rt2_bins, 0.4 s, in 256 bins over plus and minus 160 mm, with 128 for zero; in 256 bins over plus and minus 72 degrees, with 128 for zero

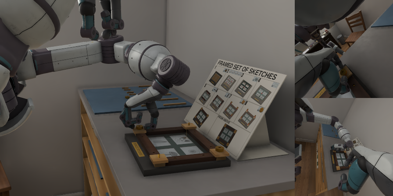R 342 -445 383, 0 0 -100, 71 71 0, 16, tips 24 32 133, 26 84 135, 8 55 93. L 560 -97 42, -2 1 -100, 89 -45 -2, 17, tips 24 -32 133, 26 -83 134, 9 -55 85. Base. Camera 167 -1109 427, 38 89 -24, 92 -39 0

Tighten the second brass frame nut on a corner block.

0 128 128 128 128 128 128 220 128 128 128 128 128 128 128 128 128 130 127 131 128 128 197 218 128 128 128 128 127 129 128 129 132 128 128 128
